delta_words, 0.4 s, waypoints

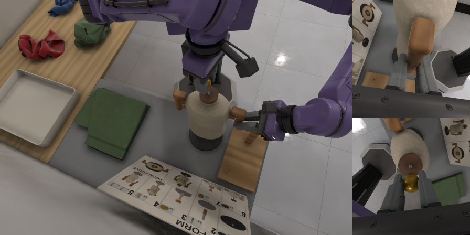R 21 401 252, 0 100 0, -56 0 -83, 27. L 125 559 207, -69 68 24, 34 1 94, 20. Base. Camera 1559, -11 92 38, 99 12 0

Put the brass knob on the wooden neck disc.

R right 4 down 1 near 3 close 26 L right 0 close 20 B500500500
